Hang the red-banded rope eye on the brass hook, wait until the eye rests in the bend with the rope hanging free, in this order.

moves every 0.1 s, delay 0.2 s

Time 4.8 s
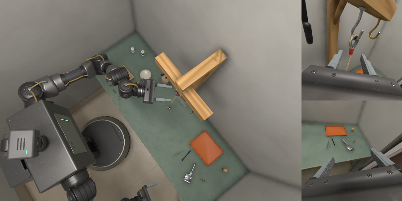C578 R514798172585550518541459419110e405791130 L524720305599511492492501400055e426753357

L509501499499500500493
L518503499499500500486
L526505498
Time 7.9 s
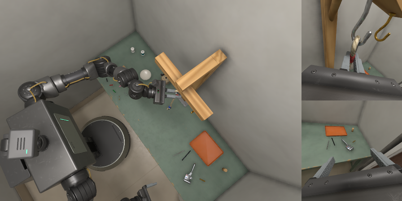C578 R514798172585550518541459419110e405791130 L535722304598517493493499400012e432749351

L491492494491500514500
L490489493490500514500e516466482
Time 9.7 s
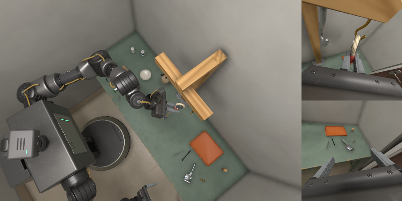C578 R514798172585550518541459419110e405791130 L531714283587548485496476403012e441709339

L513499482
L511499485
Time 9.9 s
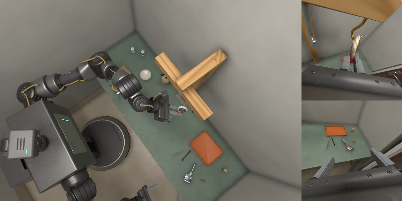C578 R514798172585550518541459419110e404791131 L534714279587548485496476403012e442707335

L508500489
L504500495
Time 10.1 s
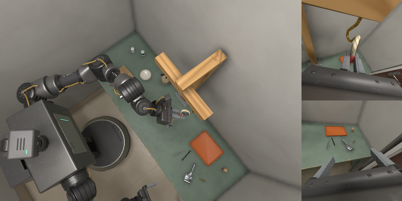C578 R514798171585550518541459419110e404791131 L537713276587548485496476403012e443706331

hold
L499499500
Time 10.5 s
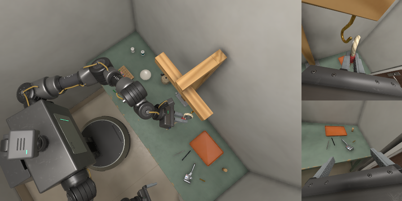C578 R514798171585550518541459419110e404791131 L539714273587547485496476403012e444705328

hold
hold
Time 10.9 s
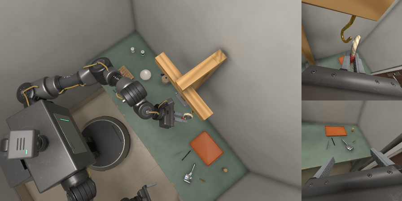C578 R514798171585550518541459419110e404791131 L539714273587547485496476403012e444705328

hold
hold
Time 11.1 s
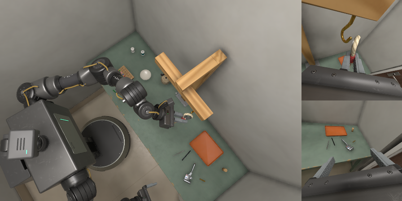C578 R514798171585550518541459419110e404791131 L539714273587547485496476403012e444705328

hold
hold
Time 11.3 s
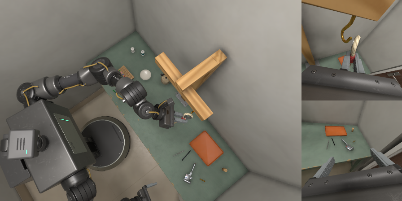C578 R514798172585550518541459419110e404791131 L539714273587547485496476403012e444705328

hold
hold
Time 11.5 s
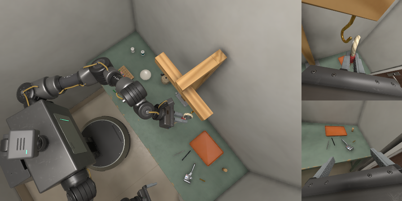C578 R514798171585550518541459419110e404791131 L539714273587547485496476403012e444705328

hold
hold
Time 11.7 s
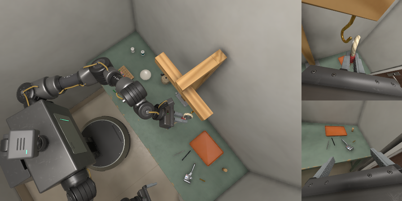C578 R514798171585550518541459419110e404791131 L539714273587547485496476403012e444705328

hold
hold
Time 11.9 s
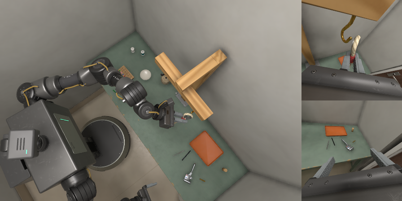C578 R514798171585550518541459419110e404791131 L539714273587547485496476403012e444705328

hold
hold
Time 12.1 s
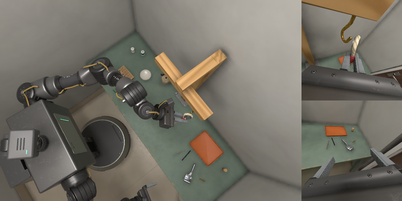C578 R514798171585550518541459419110e404791131 L539714273587547485496476403012e444705328

hold
hold
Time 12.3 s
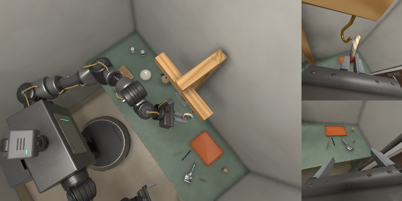C578 R514798171585550518541459419110e404791131 L539714273587547485496476403012e444705328

hold
hold
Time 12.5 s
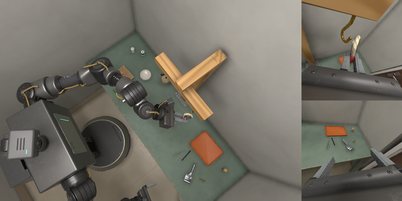C578 R514798171585550518541459419110e404791131 L539714273587547485496476403012e444705328

hold
L501499500498500499500
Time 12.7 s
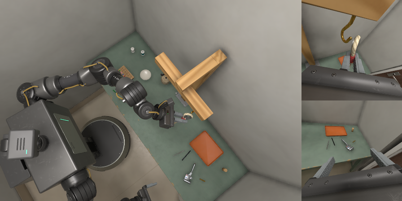C578 R514798171585550518541459419110e404791131 L539714273587547485496476403012e444705328

L503499500496501498500
L505498501493501497500
L507498502490502496500
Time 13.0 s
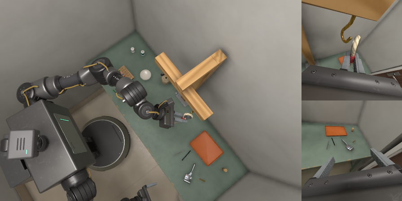C578 R514798171585550518541459419110e404791131 L539713273587547485496475403012e444706328

L509499503489502494500
L510502504490502492500
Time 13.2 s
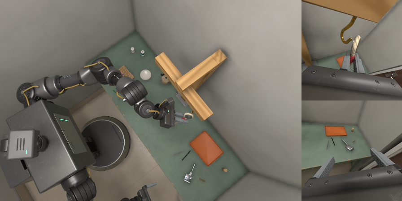C578 R514798171585550518541459419110e404791131 L540713273588545482495472404012e444707330

L511506504493502491500
L511510506498502490500
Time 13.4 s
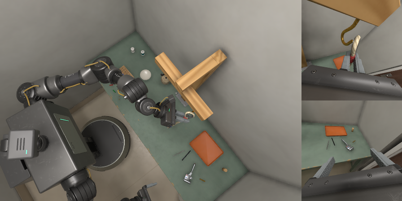C578 R514798171585550518541459419110e404791131 L542713273589541478493465407012e444711332

L511514508506501490500
L510514510511501491500
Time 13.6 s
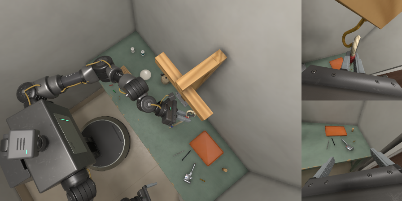C578 R514798172585550518541459419110e404791131 L544714274591534475490460409012e443716335

L508511509513500492500
L505508507511500493500
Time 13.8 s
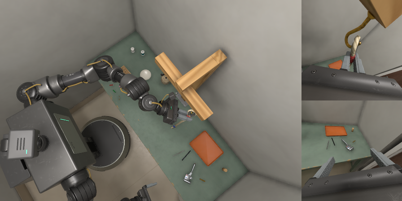C578 R514798172585550518541459419110e404791131 L546717275592529475486463408012e442720337

L503505506510500494500
L504505506510500494500
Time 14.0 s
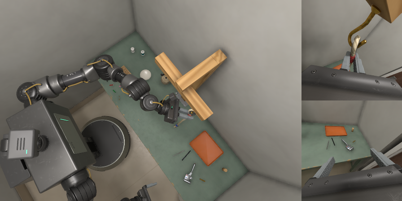C578 R514798172585550518541459419110e404791131 L548719277594526477484472405012e442721339

L505504506510501493500
L505504506510501491500
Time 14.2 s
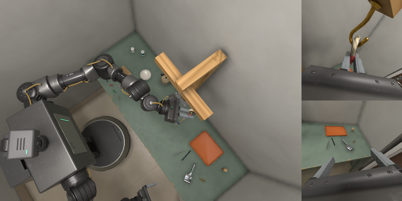C578 R514798171585550518541459419110e404791131 L549720278595524479483480404012e441721340

L504503505508502491500
L503502504507502492500
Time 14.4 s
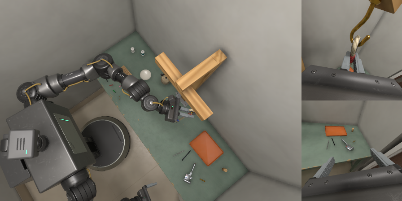C578 R514798171585550518541459419110e404791131 L550721279596521480482487402012e441721341

L503501503505502494500
L502500501504502496500
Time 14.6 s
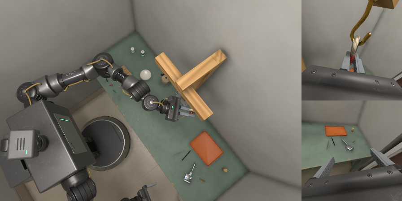C578 R514798171585550518541459419110e404791131 L551722280597516480481494402012e441722342

L501500501
L500500500
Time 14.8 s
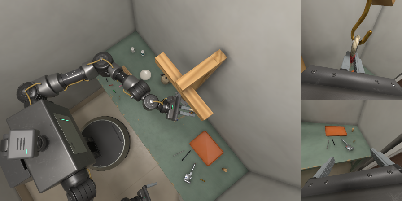C578 R514798172585550518541459419110e404791131 L552722281597513479479499402012e440722343

hold
hold
